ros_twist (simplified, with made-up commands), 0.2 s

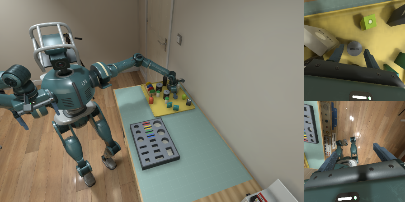R 355 -218 455, 0 0 -100, 0 -100 0, 110. L 300 740 28, 17 17 -97, 68 -73 0, 61. Base. Camera 1002 -220 984, -54 52 -66, 68 73 2

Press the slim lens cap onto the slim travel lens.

right_twist: {linear: {x: 0.000, y: 0.000, z: 0.000}, angular: {x: 0.00, y: 0.00, z: 0.00}}
right_gripper: {position: 0.110}
left_twist: {linear: {x: 0.001, y: 0.000, z: -0.023}, angular: {x: -0.02, y: -0.01, z: 0.00}}
left_gripper: {position: 0.061}
cmd_vel: {linear: {x: 0.000, y: 0.000}, angular: {z: 0.00}}
